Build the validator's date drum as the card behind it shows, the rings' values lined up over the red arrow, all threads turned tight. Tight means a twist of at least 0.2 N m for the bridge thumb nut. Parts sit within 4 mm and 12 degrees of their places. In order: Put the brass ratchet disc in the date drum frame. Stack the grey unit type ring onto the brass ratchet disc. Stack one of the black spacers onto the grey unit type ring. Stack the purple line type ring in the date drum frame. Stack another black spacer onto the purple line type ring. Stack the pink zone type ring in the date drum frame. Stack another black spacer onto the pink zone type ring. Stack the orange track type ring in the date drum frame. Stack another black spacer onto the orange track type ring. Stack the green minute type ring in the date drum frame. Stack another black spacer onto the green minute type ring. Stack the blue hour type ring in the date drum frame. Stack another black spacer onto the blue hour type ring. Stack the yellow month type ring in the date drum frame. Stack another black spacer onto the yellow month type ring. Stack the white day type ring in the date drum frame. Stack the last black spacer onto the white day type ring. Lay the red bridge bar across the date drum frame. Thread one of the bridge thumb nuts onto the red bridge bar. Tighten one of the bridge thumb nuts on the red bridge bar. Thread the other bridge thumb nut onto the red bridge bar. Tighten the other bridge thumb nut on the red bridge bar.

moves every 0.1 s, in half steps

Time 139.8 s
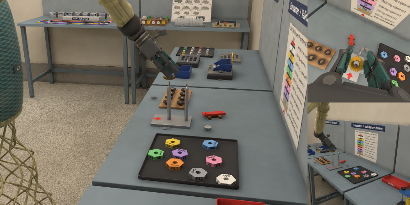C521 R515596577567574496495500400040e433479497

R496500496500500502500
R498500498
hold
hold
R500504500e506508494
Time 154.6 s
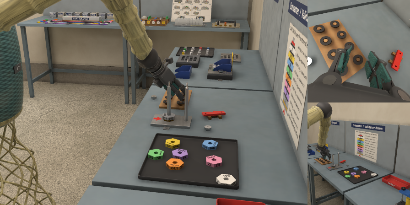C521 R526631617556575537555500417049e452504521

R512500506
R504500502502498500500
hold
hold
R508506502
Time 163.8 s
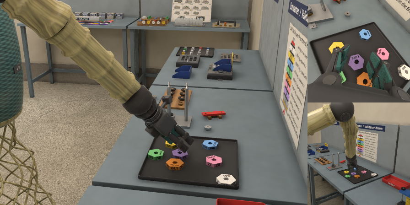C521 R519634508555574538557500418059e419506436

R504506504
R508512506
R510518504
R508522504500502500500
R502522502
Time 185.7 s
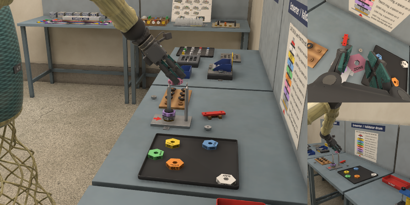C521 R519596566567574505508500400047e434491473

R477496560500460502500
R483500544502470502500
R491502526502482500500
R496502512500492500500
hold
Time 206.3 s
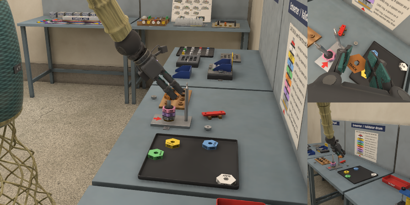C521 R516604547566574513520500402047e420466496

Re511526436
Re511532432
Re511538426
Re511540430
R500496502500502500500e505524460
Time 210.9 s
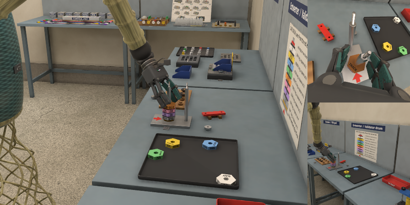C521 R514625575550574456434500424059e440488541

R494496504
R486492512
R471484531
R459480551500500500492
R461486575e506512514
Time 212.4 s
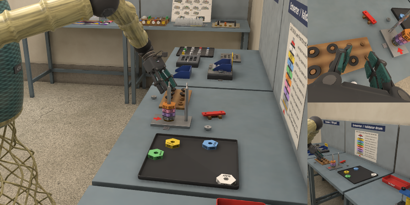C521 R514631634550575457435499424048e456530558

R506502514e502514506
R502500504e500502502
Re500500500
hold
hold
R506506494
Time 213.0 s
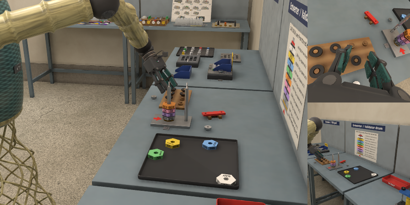C521 R514631635551575457435500424048e456532559

R512512490
R512518490e508520490
R510520494e512532490
R506520496e512534488
R502516498500500498500e510528490
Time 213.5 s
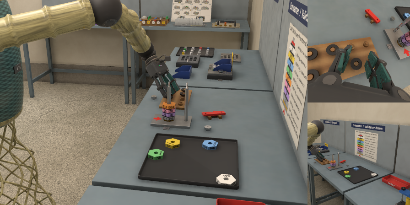C521 R517636633551575457435500424048e458537556

R500512498
R500508500
hold
hold
R500498498500500500479
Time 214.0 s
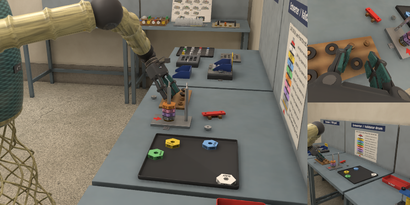C521 R517638633551574457435500424048e459540556

hold
R498500500
hold
hold
R500500500500500500492
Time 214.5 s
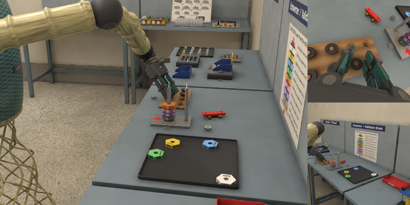C521 R517638633551574457435500424033e459540556

hold
hold
R500490500
R500474498
R500446488
R499424472
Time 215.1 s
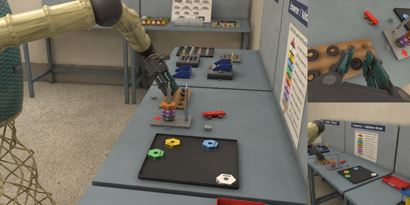C521 R517632632551574457435500424033e458535554

R499414442
R498412416
R496416400
R494420394
R494426390e486440388
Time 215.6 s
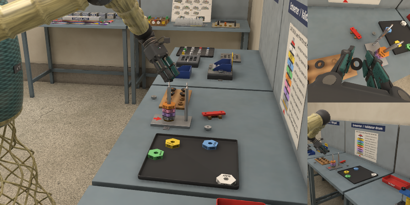C521 R516609610552574458436501423033e457516530

R496434388
R498450384
R498464386
R498482406
R499494430
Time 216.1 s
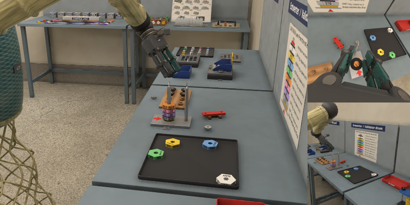C521 R515597581552574458436501423033e451504502

R499500460
R500502480
hold
hold
hold
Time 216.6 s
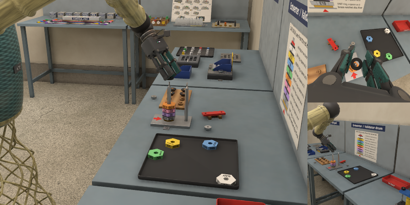C521 R514597575551574457435500424033e450504498

R500506500e504510496
R500514500
R500526500
R500532500
R500532500
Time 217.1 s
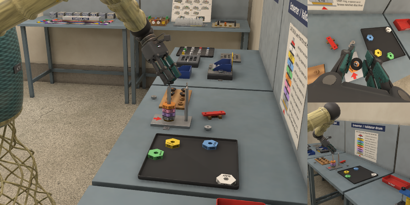C521 R515602575551574457435500424033e452507498

R500532500
R498540502
R498550502
R500560500
R500564500
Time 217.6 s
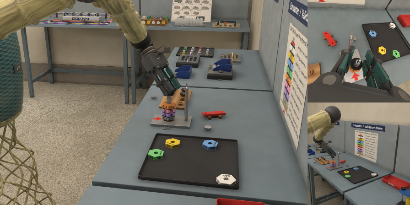C521 R515615575551574457435500424033e455513500

R500550500e514532504
R500528500500498500514e508522500
R498510500
R498500500500500500500
hold
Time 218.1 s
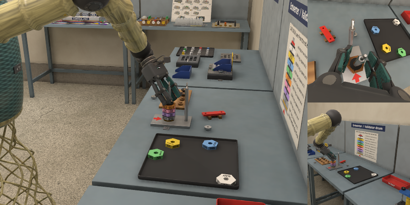C521 R514622575551574457436500423047e457518501

hold
hold
R492496508
R480488516
R457474535
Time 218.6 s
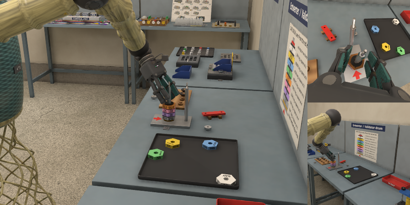C521 R512620577551574457436500423047e457517502

R437464545500500500503
R432470523
R438480485500500500505
R449496435e485484440
R460510397e480492408
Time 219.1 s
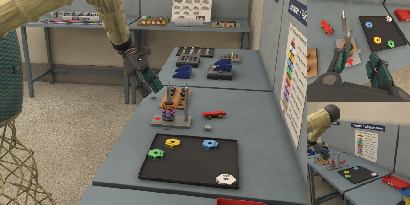C521 R495615573552574457436500423055e453510500

R478516378e474496395
R493518374e470500393
R507522374e466504393
R518526376e464512397
R522530378e464518401
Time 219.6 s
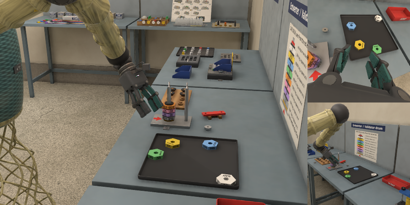C521 R496621540551574458436500423055e445511471

R522536380e464522409
R518540384e462524415
R516540394e465526425
R512534414e471522441
R509528436e477516456
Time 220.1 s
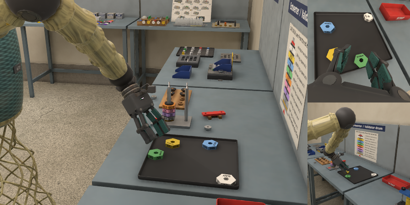C521 R500632512551575457436500423055e436517449

R503518462e488512476
R502506484e494506490
hold
R500500500
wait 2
R504506496500502500500
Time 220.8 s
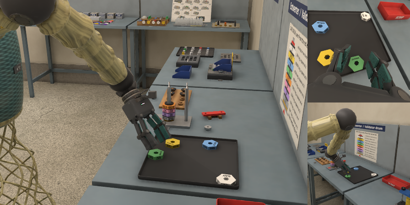C521 R501633508551574457436500423055e434518445

R506512492
R506518492500502500500
R504522494
R502520498
R502516500
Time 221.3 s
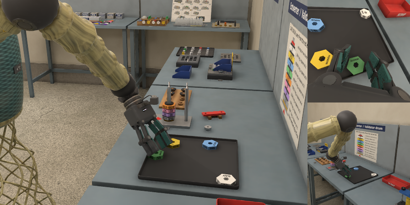C521 R502638506551574456435500424055e435521445

R500512502
R500508502
hold
hold
R498498500500500500485
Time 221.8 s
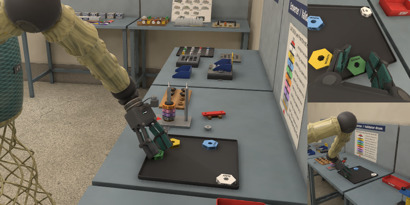C521 R502640506551574457435500424055e436522446

hold
R500500500
hold
hold
hold
R500490500500500500490
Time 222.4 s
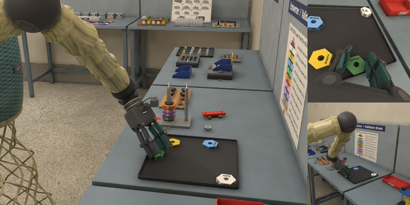C521 R502640506551574457435500424047e436522446

R500474502
R502448514e488474498
R505426530e490462510
R507412556498502500500e501452532
R512408578
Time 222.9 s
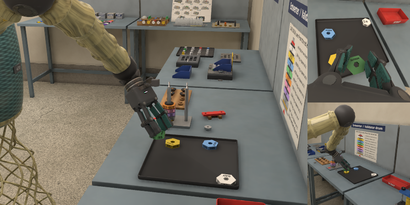C521 R503623514551574456434500424047e434514448

R514412594
R516418602500500500500
R518430606e526466578
R520436610e528474581
R520446614e530478589
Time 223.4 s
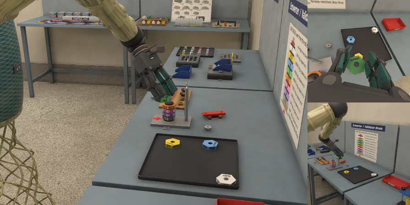C521 R508602543550574456434500425047e440503469

R522450618e530482595
R522462618e530490595
R522476610e530498593
R520490590e524504578
R515496566e517508558
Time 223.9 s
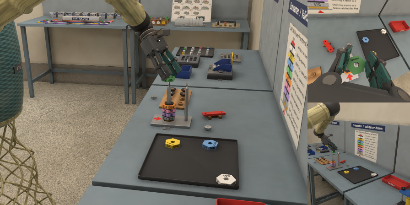C521 R514595571550574455434499425047e447500494

R509500538
R504500518
hold
hold
R500500500
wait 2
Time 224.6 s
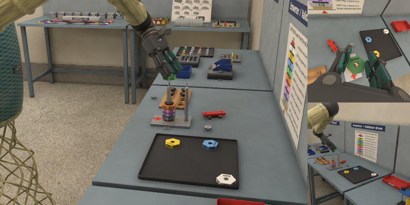C521 R515595574550574456434500425047e449501498

R500506500
R500514502
R500526502
R500532502502502500500
R498532500
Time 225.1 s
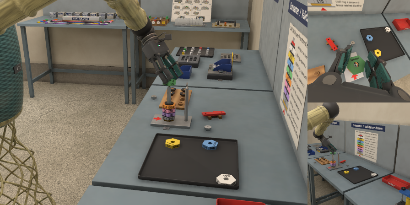C521 R515601575550575456434500425047e450504499

R498532500
R498540500
R500548500
R500558500
R500564500
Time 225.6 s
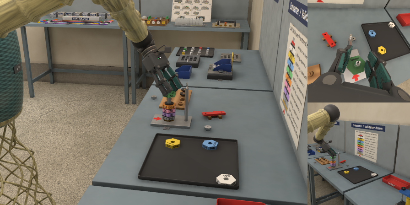C521 R515614575550575456434500425047e454510502

R500550500
R500526502500500500512
R500510500
hold
hold
hold
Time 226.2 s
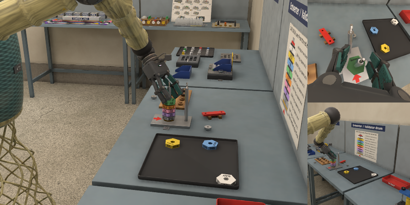C521 R515620575550575456434500425059e456514503

hold
R492494506e502504500
R482490516
R465480535
R453472555500496500496
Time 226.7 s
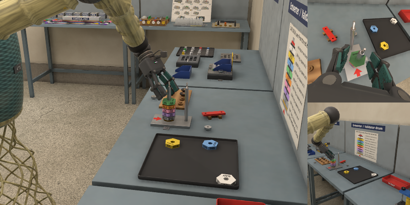C521 R510617580550575456434501425058e456513505

R462480579498490500500
R482498596498484500496
R506516610500478500500
R524528616500474500500e515538576
R536532615500472500500
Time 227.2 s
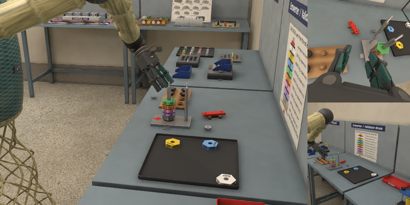C521 R510619608557574465449499414051e457515524

R546536609502472500500
R554538605502474500500
R560538603500474500497
R562534599500472498500
R558528593502472498500
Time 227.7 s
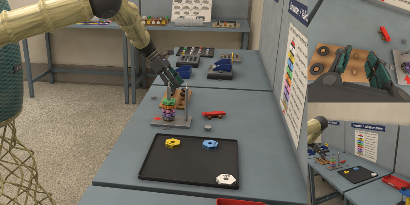C521 R525629636563575480471499404048e459529544

R548520575502476498500
R535512555502482498500
R521506532502488500500
R510502514
hold
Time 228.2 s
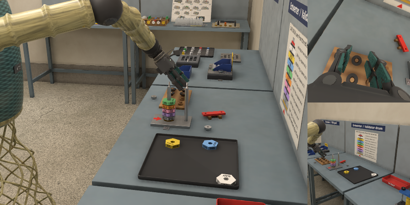C521 R531632646565575488482500402048e459536552

R502500500
hold
hold
R506504496
R514512494
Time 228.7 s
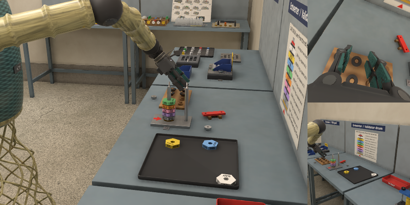C521 R532632646565575488482500402048e459536552

R516518494
R512520496
R506518498
R502516500e502514498
R500512500e502512498
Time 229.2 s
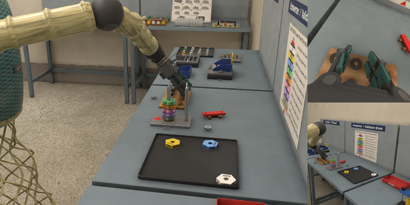C521 R535637645565575488482500402048e460540552

R500508500e502510498
Re500502498
hold
hold
R500500500500500498480
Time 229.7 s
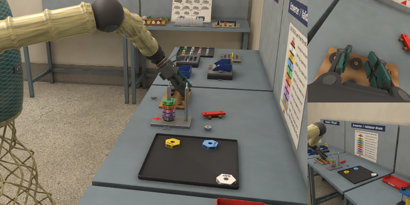C521 R535638645566575488482500402048e460541552

hold
hold
hold
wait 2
R498488500500500500490
R498474498
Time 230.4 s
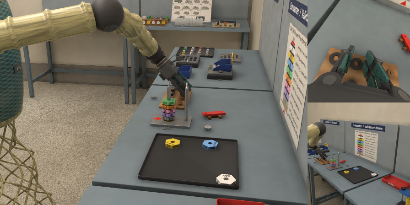C521 R535637645566574488482500402035e460540552

R496450484
R491432466
R487418438
R480412416
R478412402
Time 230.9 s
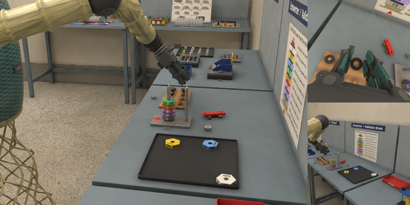C521 R532621636567574488482500402035e459524538

R476418398e486430394
R474426395498502502500e482438392
R472434391
R470444387
R468454383500502502500
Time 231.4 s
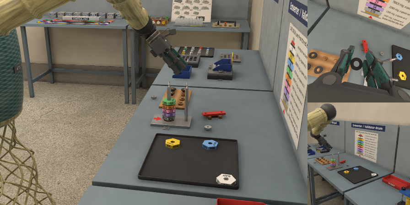C521 R524600604566574488482500402035e453506508

R466472383e466468389
R466488389e468480397
R470502409498502500500e472488419
R477508432
R485508460
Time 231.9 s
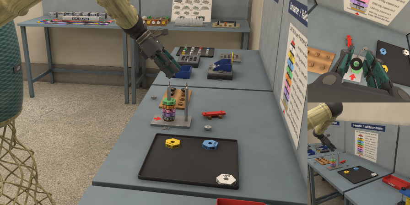C521 R516597578566574488481500402035e445501484

R494504480
hold
hold
hold
R500506500
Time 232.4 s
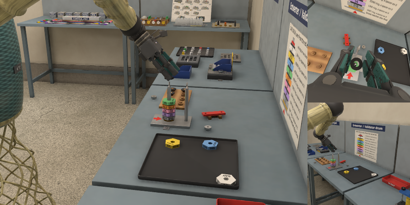C521 R515597576566574487481500402035e444501482

R500514500
R500524502
R500530502
R500532502
R498530502
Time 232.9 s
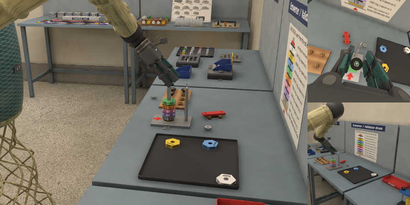C521 R515604576566574487481500402035e446504483

R498532502
R500536500e514526502
R500548500
R500554500
R500540502
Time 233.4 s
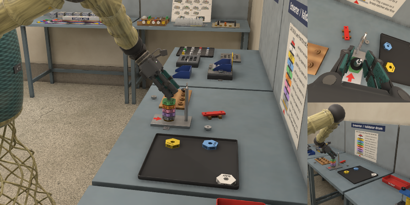C521 R515616576566574487481500402035e450510485

R498522502500500500512
R498508500
hold
hold
hold
hold
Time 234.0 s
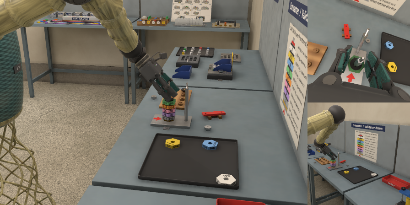C521 R515618576566574487481500402047e451512486

R500490500
R500476500
R500444500e484474488
R502418498500502500503
R510416482500506500500
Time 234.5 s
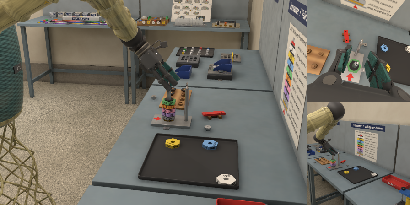C521 R515605575566574486480500402050e448506483

R521430464500512500509
R541458439500520500500
R554488419500528500500e493506472
R558518413500534500503e506524482
R554540413500540500500e516534496
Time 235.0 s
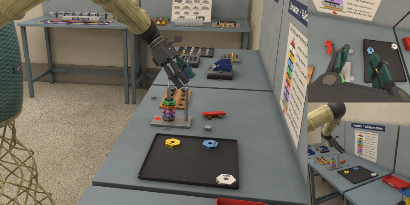C521 R528600556560575472457500410060e444504477

R550558419500544500500e526544507
R546570423498546500500
R545580425498542500500
R543586427500536498500
R539586431500526498500
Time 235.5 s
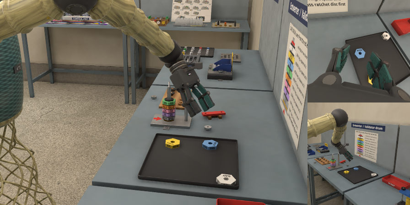C521 R540620535545575451427500432060e451517479

R535580437500518498500
R527564451500512500500
R519548466e510538492
R512528482e506526492
R504514492
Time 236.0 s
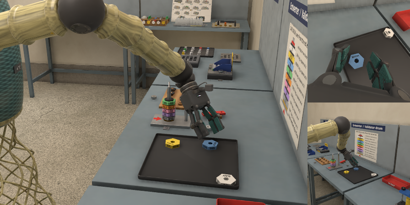C521 R546634525541575448422500438060e455529478

R500504498500500498500
hold
hold
hold
R504504496
R506512492
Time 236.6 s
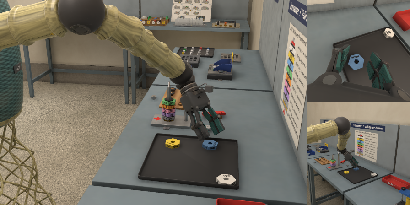C521 R546635524542574448422500438060e455529477

R506518492
R504520492500502500500
R502520496
R502518500
R502512500
